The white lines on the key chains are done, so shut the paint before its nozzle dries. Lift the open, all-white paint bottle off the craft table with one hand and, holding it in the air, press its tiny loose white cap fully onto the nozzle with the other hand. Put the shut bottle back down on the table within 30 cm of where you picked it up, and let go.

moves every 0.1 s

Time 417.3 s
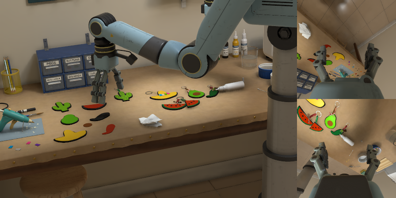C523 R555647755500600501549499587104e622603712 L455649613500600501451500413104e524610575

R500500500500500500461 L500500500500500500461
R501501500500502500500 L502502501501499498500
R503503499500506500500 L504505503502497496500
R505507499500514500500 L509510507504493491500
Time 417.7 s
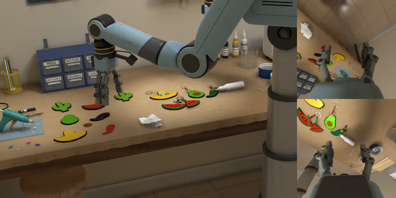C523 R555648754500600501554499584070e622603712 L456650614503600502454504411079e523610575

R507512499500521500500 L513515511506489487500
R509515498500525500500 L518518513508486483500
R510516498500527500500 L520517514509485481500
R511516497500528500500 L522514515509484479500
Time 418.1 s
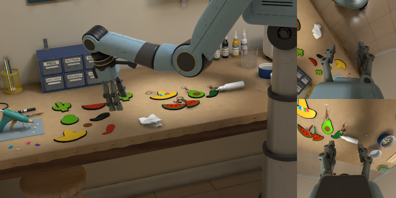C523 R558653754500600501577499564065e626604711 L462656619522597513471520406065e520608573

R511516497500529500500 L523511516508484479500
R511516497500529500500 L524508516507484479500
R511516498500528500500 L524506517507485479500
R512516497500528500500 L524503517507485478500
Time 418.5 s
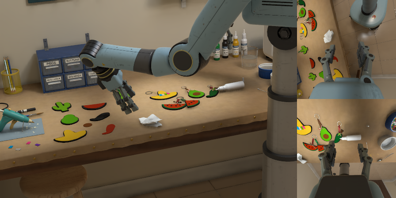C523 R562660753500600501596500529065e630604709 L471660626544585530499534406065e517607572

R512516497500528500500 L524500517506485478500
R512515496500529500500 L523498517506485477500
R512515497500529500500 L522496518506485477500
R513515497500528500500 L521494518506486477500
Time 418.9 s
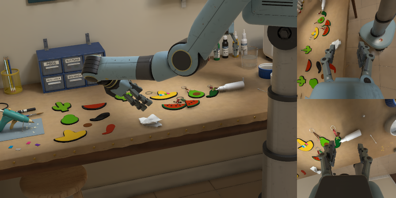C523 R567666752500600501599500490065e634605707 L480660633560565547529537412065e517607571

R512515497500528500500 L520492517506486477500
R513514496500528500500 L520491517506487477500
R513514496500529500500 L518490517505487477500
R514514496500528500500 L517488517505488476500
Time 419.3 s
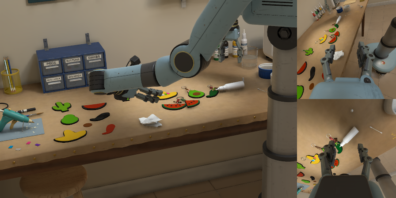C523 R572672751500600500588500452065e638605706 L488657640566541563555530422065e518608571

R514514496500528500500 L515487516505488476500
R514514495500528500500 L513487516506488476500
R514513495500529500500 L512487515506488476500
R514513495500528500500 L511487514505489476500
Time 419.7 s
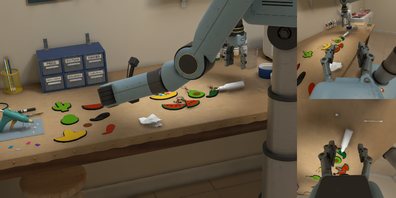C523 R579679749500600500558500419065e642605704 L494651647563510577576511436065e521609571

R513512496500527500500 L509486513505490476500
R512511496500523500500 L507487512506490476500
R508507497500516500500 L506488510506491477500
R505504498500509500500 L504490508505492481500
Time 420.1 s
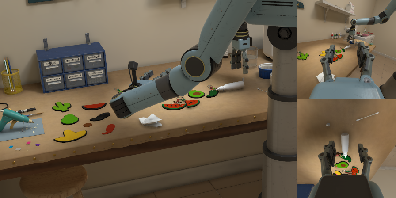C523 R583683748500600500534500406065e646604703 L496646652552485584584489446065e525611572

L502493505503494486500
L502497502502497492500
L501498501
hold
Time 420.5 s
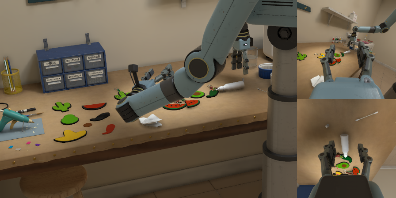C523 R583683748500600500532500405065e646604703 L497645653547478586584482449065e528613572

hold
hold
R500504500500500500495
R500510501
R500519503500501500500
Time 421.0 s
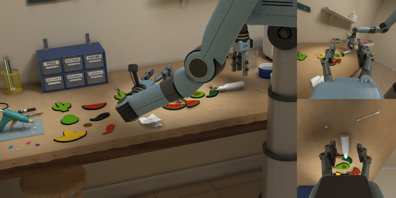C523 R583686748500600500532500405060e645605702 L497644653547478585584482449065e528612572

R499525505
R499528504
R499526503
R500523501501501500500
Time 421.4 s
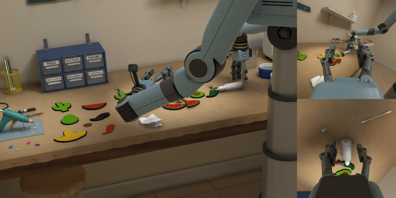C523 R582697749500600499531499405060e638608700 L497644653547478586584482449065e528613572

R501519501
R500513500
R500508500
hold
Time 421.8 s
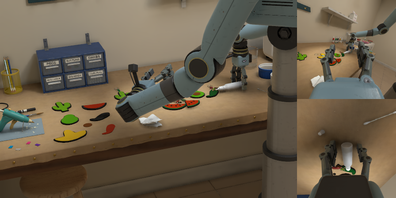C523 R582702749500600500531500405060e634610699 L497645653547478586584482449065e528613572

hold
hold
R501500500500500500464
hold
R500500500
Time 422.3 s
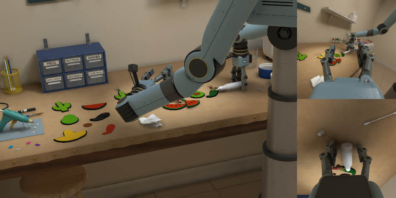C523 R583702749500600500531500405060e634610699 L497644653547478585584482449065e528612572

hold
hold
hold
hold
hold
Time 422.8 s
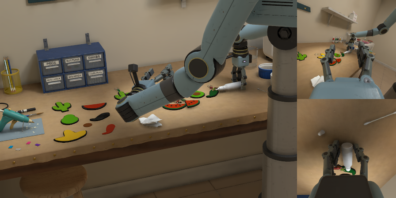C523 R582702750500600500531500405035e634610699 L497644653547478585584482449065e528612572

hold
hold
hold
R500499500500500500494
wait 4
R500492499
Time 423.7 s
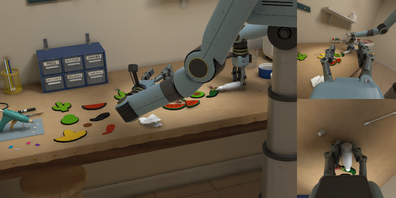C523 R582702750500600500531500405029e634610699 L497644653547478585584482449065e528612572

R500483499
R497472497499499501500
R492466492497498503500
R480470483494497507500
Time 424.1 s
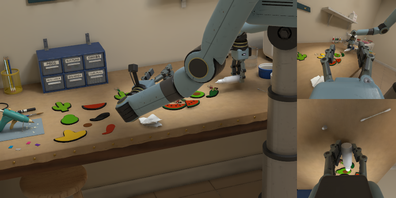C523 R581692748498600499532500405029e640608700 L497644653547478585584482449065e528612572

R470479473491496510500
R461487465489495513500
R457489461488494515500
R456489459487494516500
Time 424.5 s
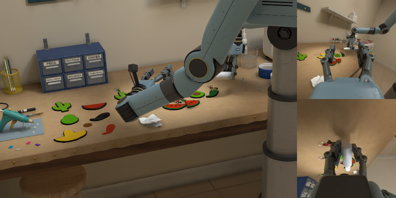C523 R567686736483598486538493408029e640609699 L496644653547478585584482449065e528612572

R457487459487494516500
R458486458487495516500
R459485458487495517500
R459483458487495517500
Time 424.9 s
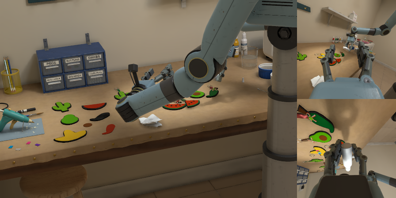C523 R551681719465588468548487413029e635612694 L497644653547478585584482449065e528612572

R460482458487495517500
R461480457487495517500
R461479457487496517500
R462478457487497518500
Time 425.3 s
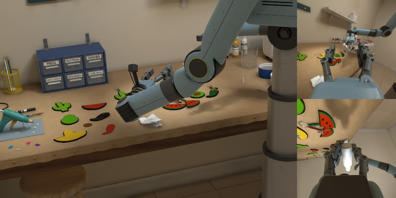C523 R535673702450572451557484419029e630616687 L497644653547478585584482449065e528612572

R463478458487497518500
R464477458487497517500
R464477458487498517500
R465476457486499517500
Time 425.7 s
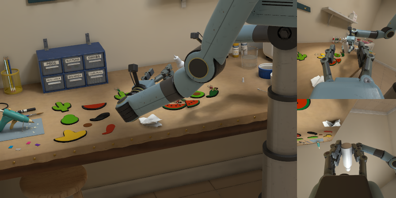C523 R521665685439549438564484425029e623619679 L497644653547478585584482449065e528612572

R466476458486500517500
R467476459486500516500
R470478462488500515500
R477483470490501511500
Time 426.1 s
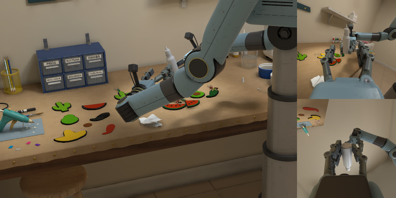C523 R508656669431522431568485428029e614620669 L497644653547478585584482449065e528613572

R485489480493501507500
R493495490
R498497496499500502500
R500499500
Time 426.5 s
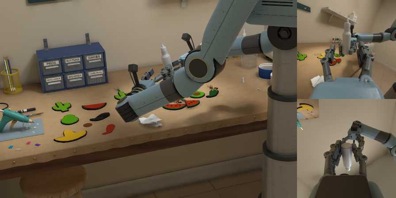C523 R504653663430513430568485428029e611620665 L497644653547478585584482449065e528612572

hold
hold
L502497503501500500500
L504495508502499500500
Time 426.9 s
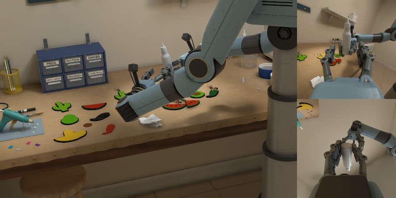C523 R504652663429513430568485428029e611620666 L497644654547477585584482449065e528613572

L508492515502499500500
L510491519502499500500
L511491520
L511493519501500500500
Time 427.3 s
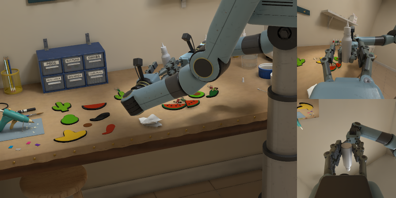C523 R504653663429513430568485428029e611620666 L501641661546475585585484450065e532613576

L509495515
L506496510
L503498504
hold
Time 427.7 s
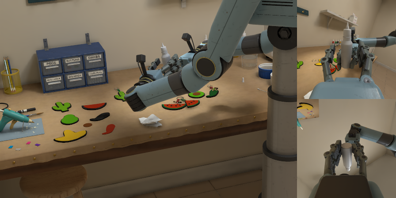C523 R504653663429513430568485428029e611620666 L503640665546475585585484449065e534613578

L500500500
L500500500500500500460
L500500500500500500460
L500500500500500500460
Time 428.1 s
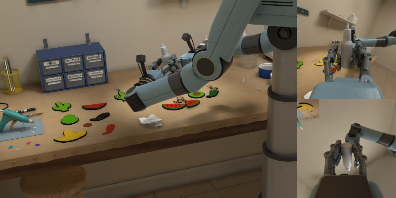C523 R504653663429513430568485428029e611620666 L503640665546475585585484449044e534613578

hold
L500499500
hold
hold
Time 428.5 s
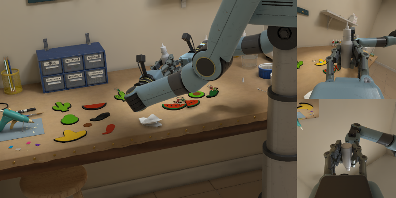C523 R504652663429513430568485428029e611620666 L503640665546475585585484449029e534613578

L500500500500500500492
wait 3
R501500499500500500523
hold
hold
